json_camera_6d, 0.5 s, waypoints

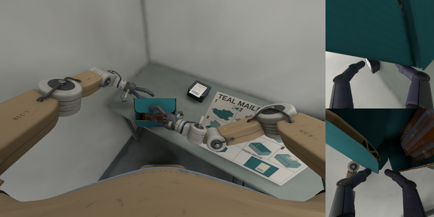R -57 24 549, -83 -34 45, 1 79 61, 30, tips 0 -28 146, 0 19 146. L -82 -68 650, 84 38 39, -48 21 85, 70, tips 0 44 146, 0 -43 146. Base. Head 0 55. Camera 604, 0 -57 -82
{"right": {"position": [-0.057, 0.024, 0.549], "rotation": [0.559, -0.508, 0.656, 0.005, 0.793, 0.610], "gripper": 0.030, "thumb": [0.000, -0.028, 0.146], "index": [0.000, 0.019, 0.146]}, "left": {"position": [-0.082, -0.068, 0.650], "rotation": [-0.240, 0.903, -0.355, -0.482, 0.207, 0.852], "gripper": 0.070, "thumb": [0.000, 0.044, 0.146], "index": [0.000, -0.043, 0.146]}, "base": [0.000, 0.000, 0.000], "head": [-0.001, 0.961]}

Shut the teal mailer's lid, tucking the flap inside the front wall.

{"right": {"position": [-0.057, 0.037, 0.561], "rotation": [0.560, -0.379, 0.736, 0.010, 0.892, 0.451], "gripper": 0.038, "thumb": [0.000, -0.029, 0.146], "index": [0.000, 0.025, 0.147]}, "left": {"position": [-0.082, -0.060, 0.649], "rotation": [-0.320, 0.916, -0.242, -0.479, 0.064, 0.876], "gripper": 0.066, "thumb": [0.000, 0.041, 0.147], "index": [0.000, -0.042, 0.146]}, "base": [0.000, 0.000, 0.000], "head": [-0.001, 0.961]}
